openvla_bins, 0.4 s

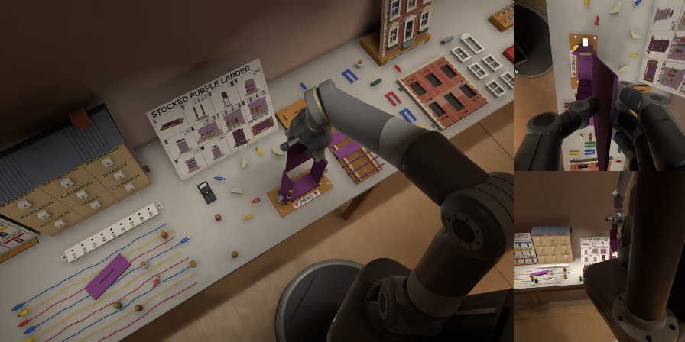R 140 -72 1086, -3 26 96, -52 -83 21, 0, tips 0 -12 175, 30 8 178, 0 8 177, -30 8 178. Base. Camera 1300, 0 -39 -92

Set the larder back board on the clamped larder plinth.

131 128 134 125 123 130 0 128 128 128 128 128 128 128 128 128 128 128 128 128 128 128
